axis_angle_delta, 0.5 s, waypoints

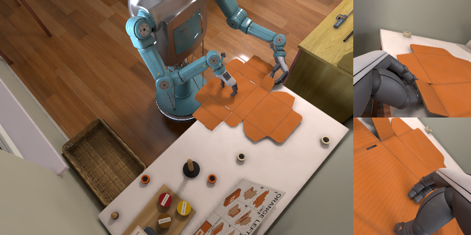R 457 -27 817, 2 -2 -100, 100 0 2, 54, tips 15 13 124, 21 81 125, 4 81 125. L 607 166 826, 0 -85 -53, -100 0 0, 5, tips 15 -37 125, 21 -57 125, 4 -57 125. Base. Camera 863 -659 2021, -37 23 -90, 70 71 -11

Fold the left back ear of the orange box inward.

right position: -0.1 -0.2 -1.0; rotation: -0.22 0.97 -0.01 2.0; gripper: 5.6; thumb: 0.1 0.0 0.0; index: 0.1 0.2 0.1; middle: 0.0 -0.1 0.0
left position: -0.8 -6.3 2.1; rotation: 0.80 -0.36 0.49 7.3; gripper: 0.4; thumb: 0.1 0.0 -0.1; index: 0.0 0.0 0.0; middle: 0.0 0.0 0.0
base: 0.0 0.0 0.0
